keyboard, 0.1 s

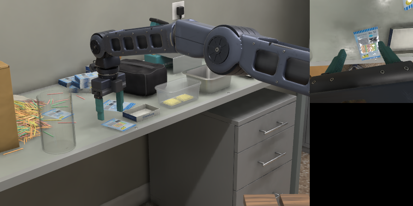R -160 599 1547, 0 100 0, 61 0 79, 80. Camera 648, -1 35 94, 100 3 0

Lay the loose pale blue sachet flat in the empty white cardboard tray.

> d4 f2 w1
